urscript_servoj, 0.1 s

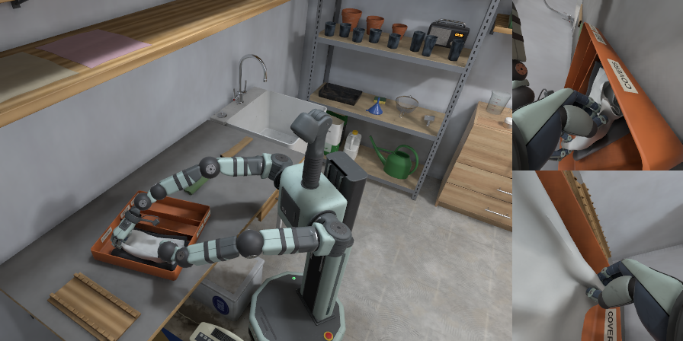R joints 102 15 26 39 -2 -24 -63, 765 -224 890, 31 -13 -94, 76 63 16, 1, tips 14 35 103, 18 50 106, 3 49 106, -11 43 103. L joints 103 -9 26 40 -28 -47 -82, 616 -93 887, 31 -15 -94, 35 94 -3, 0, tips 15 -38 102, 19 -50 106, 2 -48 105, -11 -42 103. Torso joints 665. Base. Camera 674 844 2039, -33 -71 -62, -92 40 3
servoj([1.7876, 0.2620, 0.4473, 0.6794, -0.0332, -0.4125, -1.0929]) # right
rq_move(250) # right
set_thumb([0.014, 0.035, 0.103]) # right
set_index([0.018, 0.050, 0.106]) # right
set_middle([0.003, 0.049, 0.106]) # right
set_ring([-0.011, 0.043, 0.103]) # right
servoj([1.7903, -0.1527, 0.4459, 0.6938, -0.4868, -0.8285, -1.4284]) # left
rq_move(255) # left
set_thumb([0.015, -0.038, 0.102]) # left
set_index([0.019, -0.050, 0.106]) # left
set_middle([0.002, -0.048, 0.105]) # left
set_ring([-0.011, -0.042, 0.103]) # left
set_torso([0.665])
set_base([0.000, 0.000, 0.0000])

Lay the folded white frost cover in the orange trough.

servoj([1.7891, 0.2651, 0.4483, 0.6862, -0.0362, -0.4052, -1.0939]) # right
rq_move(255) # right
set_thumb([0.013, 0.042, 0.101]) # right
set_index([0.017, 0.041, 0.103]) # right
set_middle([0.003, 0.044, 0.104]) # right
set_ring([-0.011, 0.043, 0.102]) # right
servoj([1.7910, -0.1529, 0.4454, 0.6947, -0.4866, -0.8274, -1.4281]) # left
set_thumb([0.014, -0.043, 0.100]) # left
set_index([0.017, -0.040, 0.102]) # left
set_middle([0.004, -0.044, 0.103]) # left
set_ring([-0.011, -0.046, 0.103]) # left
set_base([0.000, 0.000, 0.0002])
